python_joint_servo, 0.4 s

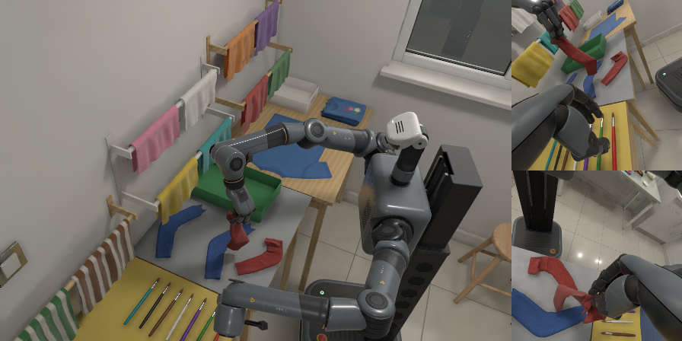R joints 114 13 -102 33 -34 93 80, 558 126 282, 27 -19 -95, -71 62 -32, 0, tips 16 45 121, 24 55 125, 6 56 125, -13 50 121. L joints 70 95 -71 84 139 -78 -79, 528 431 164, 1 0 -100, -19 98 0, 35, tips 17 -22 123, 26 -73 124, 6 -73 124, -15 -73 121. Torso joints 547. Base. Camera 465 1039 1346, 4 -73 -68, -99 -12 7
right.servo_j([1.993, 0.225, -1.779, 0.576, -0.587, 1.631, 1.403])
right.gripper.move(0.000)
right.move_thumb(0.016, 0.045, 0.121)
right.move_index(0.024, 0.055, 0.125)
right.move_middle(0.006, 0.056, 0.125)
right.move_ring(-0.013, 0.050, 0.121)
left.servo_j([1.223, 1.650, -1.238, 1.466, 2.424, -1.357, -1.373])
left.gripper.move(0.035)
left.move_thumb(0.017, -0.022, 0.123)
left.move_index(0.026, -0.073, 0.124)
left.move_middle(0.006, -0.073, 0.124)
left.move_ring(-0.015, -0.073, 0.121)
torso.move(0.547)
base.move(0.000, 0.000, 0.000)

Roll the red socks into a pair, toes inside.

right.servo_j([1.962, 0.141, -1.786, 0.424, -0.537, 1.575, 1.631])
right.move_thumb(0.021, 0.069, 0.108)
right.move_index(0.022, 0.037, 0.117)
right.move_middle(0.006, 0.046, 0.120)
left.move_thumb(0.017, -0.021, 0.123)
left.move_ring(-0.015, -0.072, 0.121)
